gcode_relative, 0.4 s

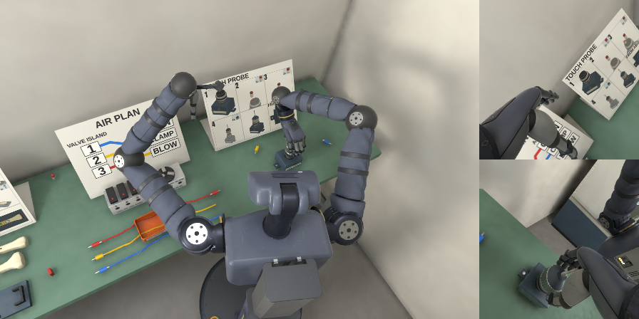R 460 -166 126, 0 0 -100, -87 -49 0, 58, tips 15 11 125, 21 85 126, 4 84 125, -12 85 122, -27 84 111. L 514 222 326, 0 0 -100, -100 0 0, 96, tips 15 12 123, 21 -106 124, 4 -106 125, -13 -107 122, -28 -104 102. Base. Camera -262 183 1170, 53 -10 -84, -10 -99 5

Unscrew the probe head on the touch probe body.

T1 G91 G1 X-0.1 Y0.2 Z-1.3 A0.0 B0.0 C0.0 S42.4
T1 M100 (thumb) 0.0 10.5 0.0
T1 M100 (index) -0.1 -10.2 0.0
T1 M100 (middle) 0.0 -10.4 0.8
T1 M100 (ring) 0.0 -9.8 0.0
T1 M100 (little) -0.1 -6.5 0.0
